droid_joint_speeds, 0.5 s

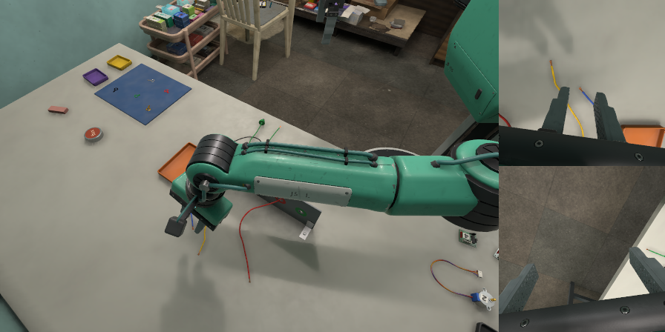R joints 107 31 -87 101 -74 99 -108, 547 -97 226, 0 0 -100, 0 100 0, 110. L joints 94 32 -100 42 89 -68 -112, 863 419 75, 34 9 -94, 79 -56 23, 30. Torso joints 512. Camera 728 624 589, 3 -56 -82, -100 -3 -1

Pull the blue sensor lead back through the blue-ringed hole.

[0.00, 0.00, 0.00, 0.00, 0.00, 0.00, 0.00, 0.00, 0.11, -0.24, -0.01, -0.07, 0.23, -0.48, 0.10, 0.73, 0.000]
